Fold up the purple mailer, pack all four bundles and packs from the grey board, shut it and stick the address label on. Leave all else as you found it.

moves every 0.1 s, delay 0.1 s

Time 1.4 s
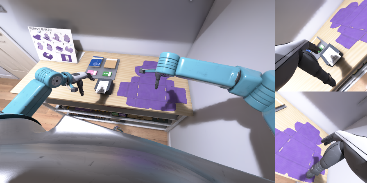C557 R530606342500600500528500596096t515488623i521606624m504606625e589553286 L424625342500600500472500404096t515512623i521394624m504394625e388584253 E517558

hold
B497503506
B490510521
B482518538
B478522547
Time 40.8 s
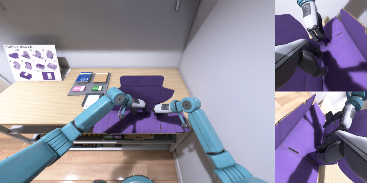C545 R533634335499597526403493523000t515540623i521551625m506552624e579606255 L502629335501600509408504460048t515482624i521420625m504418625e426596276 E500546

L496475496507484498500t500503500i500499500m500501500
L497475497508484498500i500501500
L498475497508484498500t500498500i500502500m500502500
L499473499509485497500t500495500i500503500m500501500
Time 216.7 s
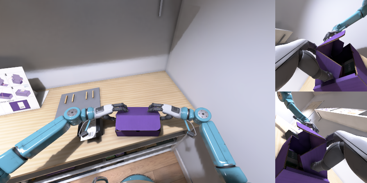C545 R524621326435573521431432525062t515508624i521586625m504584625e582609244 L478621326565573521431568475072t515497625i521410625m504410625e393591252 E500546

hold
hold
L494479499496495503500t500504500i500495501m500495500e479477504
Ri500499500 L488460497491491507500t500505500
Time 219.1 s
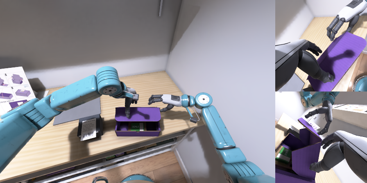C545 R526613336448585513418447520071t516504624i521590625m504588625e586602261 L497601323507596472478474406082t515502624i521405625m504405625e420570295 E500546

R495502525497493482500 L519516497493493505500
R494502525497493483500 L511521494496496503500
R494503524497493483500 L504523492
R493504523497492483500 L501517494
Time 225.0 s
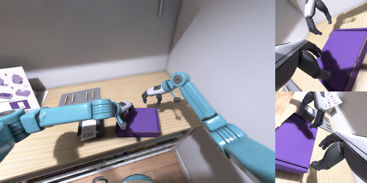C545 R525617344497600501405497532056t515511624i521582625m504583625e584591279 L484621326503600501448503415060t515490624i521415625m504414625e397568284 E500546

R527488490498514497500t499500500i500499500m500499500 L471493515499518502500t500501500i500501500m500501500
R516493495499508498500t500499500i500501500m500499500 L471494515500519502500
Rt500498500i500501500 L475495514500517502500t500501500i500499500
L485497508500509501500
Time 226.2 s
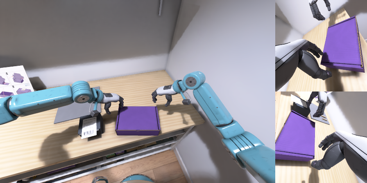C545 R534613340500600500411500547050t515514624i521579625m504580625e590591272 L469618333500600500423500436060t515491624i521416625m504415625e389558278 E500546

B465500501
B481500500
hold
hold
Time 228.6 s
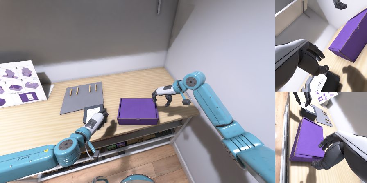C545 R534613341500600500412500547050t515514624i521579625m504580625e590592276 L454625319500582557472555421028t515475624i521431625m504431625e381580244 E500546

L489507488514488496500e509515485
L489507488514487497500
L489507488514487497500
L489507488514487496500
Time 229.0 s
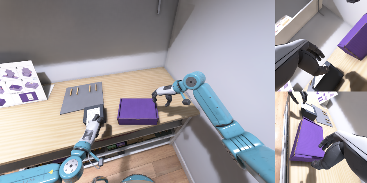C545 R534613341500600500412500547050t515514624i521579625m504580625e590592275 L448628314492569572490571431029t515475624i521431625m504431625e385587238 E500546

L489507488513487496500
L489507489513487496500
L489507489513487496500
L490507489513488497500
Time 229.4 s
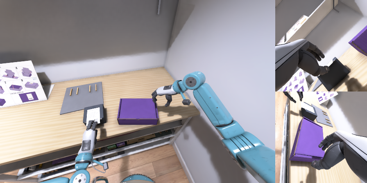C545 R534613341500600500412500547050t515514624i521579625m504580625e590592275 L443630310482554582506584446029t515475624i521431625m504431625e392594233 E500546

L494505493508492498500
hold
hold
hold
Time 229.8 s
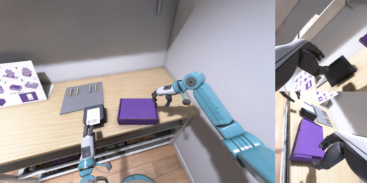C545 R534613341500600500412500547050t515514624i521579625m504580625e590592275 L441631307476547585513588455029t515475624i521431625m504431625e396597231 E500546

hold
E508501
E532501
E565502
E594503
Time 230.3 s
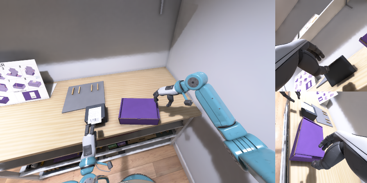C545 R542613338500600500415500553050t515514624i521579625m504580625e593592269 L447631311482547586510588454029t515475624i521431625m504431625e396597239 E504546

E606503
E597503
E570502
hold
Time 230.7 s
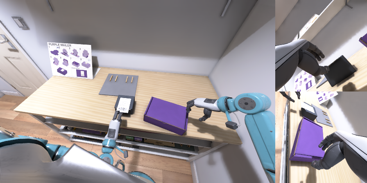C546 R583612312500600500445500583050t515514624i521579625m504580625e601591228 L485631327519547586490588454029t515475624i521431625m504431625e409597282 E529547

hold
hold
hold
hold
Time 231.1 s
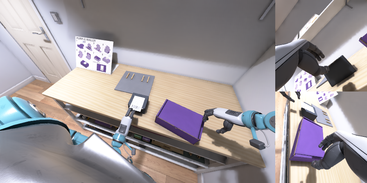C546 R590612304500600500452500588050t515514624i521579625m504580625e600591219 L494631328527547584486588455029t515475624i521431625m504431625e414597291 E534547

hold
L500500502i500501500
L502505511t500499500i500502500
L504509521500501500500t500495499i500504499m500501500
L506508522t500497500i500503500m500504500
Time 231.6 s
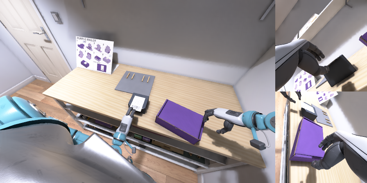C546 R590612304500600500452500588050t515514624i521579625m504580625e600591219 L494633333527547584486588455027t515474624i521433625m504431625e415597292 E534547

L506504519i500502500m500501500
L505502516t500501501m500501500
L505502515t500502500e505499509
L503501509t500497500i500503500m500502500
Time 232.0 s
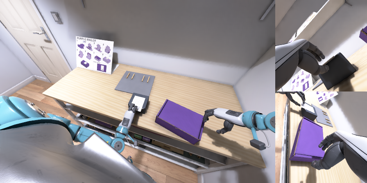C546 R590612304500600500452500588050t515514624i521579625m504580625e600591219 L497634340528547584485588455024t515473624i521435625m504433625e417597295 E534547

Lt500498500i500502500
L500500500t500499500i500501500m499500500
Lt500495499i500503499m500502500
Lt500496500i500505500m500505500
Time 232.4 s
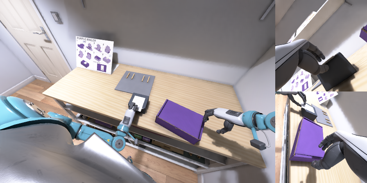C546 R590612304500600500452500588050t515514624i521579625m504580625e600591219 L497634341527547584485588455020t516470624i521437625m504434625e418596296 E534547

Li500504500
Lt500498500i500503500m500505500
Lt499497500i500504500m500505500
Li500504500m500505500
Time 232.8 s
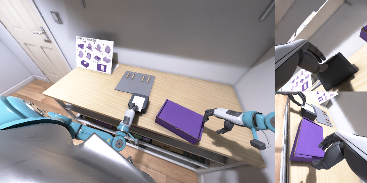C546 R590612304500600500452500588050t515514624i521579625m504580625e600591219 L497634341527547584485588455010t515466624i521442625m504441625e418596296 E534547

Lt500497500i500504500m500505500
Lt500497500i500505500m500505500
Lt500497500m500505500
Lt500497500i500504500m500504500
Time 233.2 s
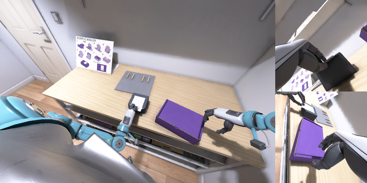C546 R590612304500600500452500588050t515514624i521579625m504580625e600591219 L497634341528547584485588455002t515464624i521447626m504447626e418597296 E534547

Lt500498499i500502499m500500499
Lt501494498i500504498m500501498
Lt501490497i499506497m500502498
hold
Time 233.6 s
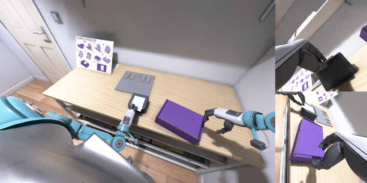C546 R590612304500600500452500588050t515514624i521579625m504580625e600591219 L497634341527547584485588455000t515462624i521447625m504447625e418596296 E534547

Li499507497m500503499
hold
Lm501504499
hold
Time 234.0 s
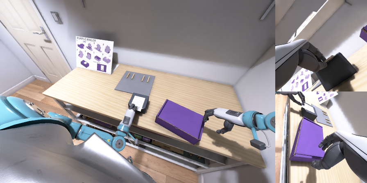C546 R590612304500600500452500588050t515514624i521579625m504580625e600591219 L497634341527547584485588456000t515461624i521448625m505447625e418596296 E534547

hold
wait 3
L500496500
L500490500
L499487499
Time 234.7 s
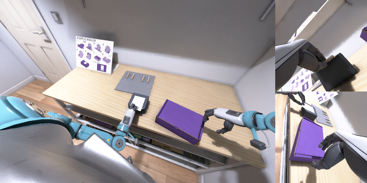C546 R590612304500600500452500588050t515514624i521579625m504580625e600591219 L497632341527547584485588455000t515460624i521448625m505448625e417596296 E534547

L499486497
L499485495m500503498
L498484495i500506498
L498484494
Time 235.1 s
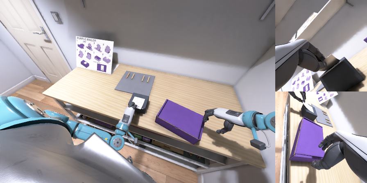C546 R590612304500600500452500588050t515514624i521579625m504580625e600591219 L496626339527547584485588455000t515460624i521449625m505448625e414594297 E534547

L498482494
L498477494
L498473493
L498472493
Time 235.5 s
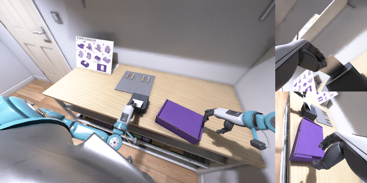C546 R590612304500600500452500588050t515514624i521579625m504580625e600591219 L496616337527547584485588455000t515460624i521449625m505448625e411591297 E534547

L498474494e494492506
L499483497
hold
hold
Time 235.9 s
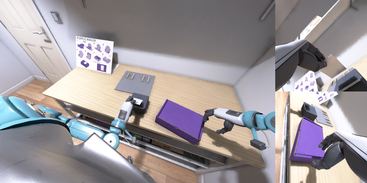C546 R590612304500600500452500588050t515514624i521579625m504580625e600591219 L495609335527547584485588455000t515460624i521449625m505448625e409589299 E534547

hold
L519498495501502500500
L539497491500505500500
L548496489500506500500
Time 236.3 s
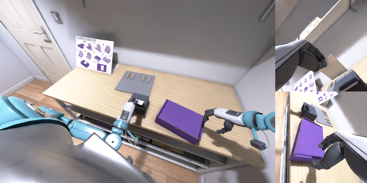C546 R590612304500600500452500588050t515514624i521579625m504580625e600591219 L503608333530547583484588456000t515460624i521449625m505448625e414593298 E534547

L548496489500506500500
L548496489500506500500e536517499
L547496489500506500500e537514501
L547496489500506500500e537512500
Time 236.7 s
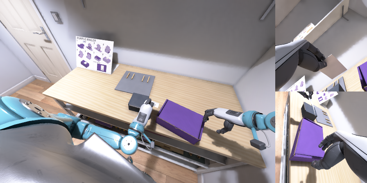C546 R590612304500600500452500588050t515514624i521579625m504580625e600591219 L524607329537547581480589458000t515460624i521449625m505448625e430601297 E534547

L547496488500507500500
L548496489499507500500
L548497489499506500500
L548499491500505500500
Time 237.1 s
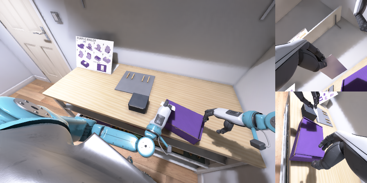C546 R590612304500600500452500588050t515514624i521579625m504580625e600591219 L544605324543547577477588459000t515460624i521449625m505448625e446605295 E534547

L548501492500505500500e540501498
L548504494500505500500e540498499
L544506496500504500500e538497497
L528505498
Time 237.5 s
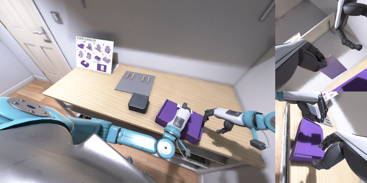C546 R590612304500600500452500588050t515514624i521579625m504580625e600591219 L565607321548546575474589461000t515460624i521449625m505448625e464605294 E534547

L510501499
hold
L499500500499501500500
hold
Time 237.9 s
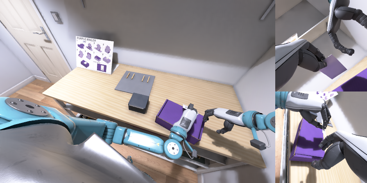C546 R590612304500600500452500588050t515514624i521579625m504580625e600591219 L567607321549547574474588461000t515460624i521449625m505448625e466605294 E534547

hold
E497500
Lt501492497i499505498m500502499 E481501
E452501
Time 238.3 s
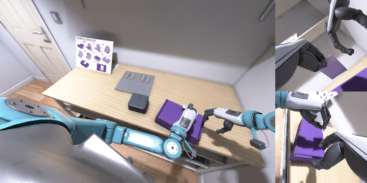C546 R588612306500600500451500587050t515514624i521579625m504580625e600591221 L565607322547547574475588460000t515460624i521449625m505448625e464605293 E533547

E420502
E399503
E396503
E413502
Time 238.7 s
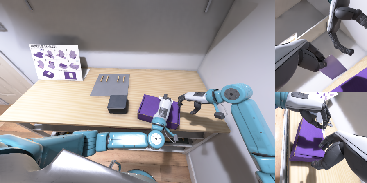C547 R554612333500600500422500562050t515514624i521579625m504580625e597591259 L527607340516547587491588454000t515460623i521449625m505448625e444605275 E511548

E444501
hold
hold
hold
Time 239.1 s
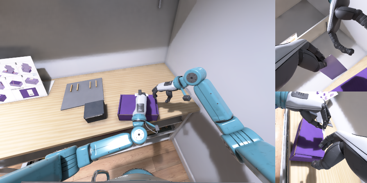C547 R533612341500600500411500546050t515514624i521579625m504580625e590591276 L506607343499547588500588453000t515460623i521449625m505448625e437605263 E500548

hold
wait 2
Rt500503500i500497500m500497500 L500513499
R497501502500499500500t500505500i500495500m500492500 L501526497
R483504509500493500500t500505500i500495500m500495500 L501529493
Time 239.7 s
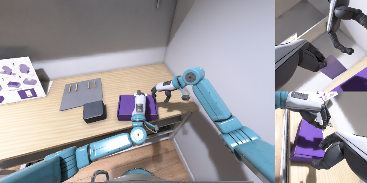C547 R533612341500600500411500546047t515516625i521577625m504578625e589591277 L505610342499547588500588453000t515460623i521449625m505448625e437605262 E500548

R467507517500486500500t500505500i500495500m500495500 L500526489
R458508522500483500500t500504500i500495500m500496500 L499524488
R457508522500482500500t500504500i500496500m500496500 L500524489
R460509519501482500500m500499500 L501525490
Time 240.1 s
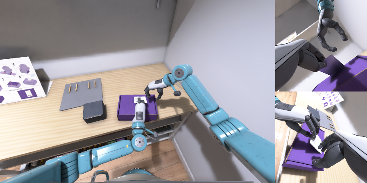C547 R519615349500600499404500527035t515521625i521571625m504571625e576585288 L505621338499547588500588453000t515460623i521449625m505448625e439607258 E500548

R465512515501484500500t501511498i500493499m500496499 L500523492
R475519505500490500500t500502500i500498500m500499500 L499515496
R485525496500495500500i500501500
R494527491
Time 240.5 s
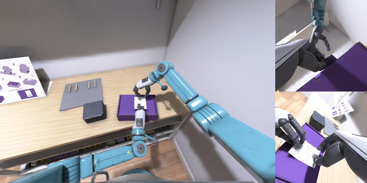C547 R506622353500600499400500508025t516527624i521566625m504568625e564582293 L506629335499547588500588453000t516460623i521449625m505448625e440607256 E500548

R499524491m500501500
R500520494
R500516498
R501510499
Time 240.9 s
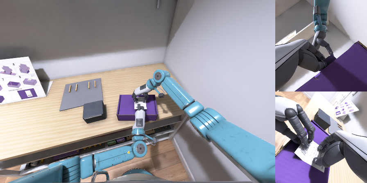C547 R505630350500600500400500507029t515524625i521568625m504569625e564585290 L505629336499547588500588453000t515460623i521449625m505448625e440607257 E500548

hold
Ri500502501m500501501
hold
hold
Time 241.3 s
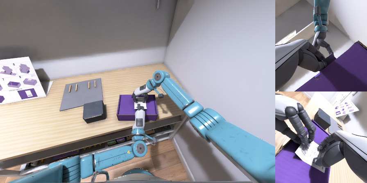C547 R505630350500600500400500507029t515524624i521568625m504569625e564585291 L505629336499547588500588453000t515460623i521449625m505448625e440607257 E500548

hold
Ri500503500m500502501
Rt499500500
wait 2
L501498500t500494498i500504498
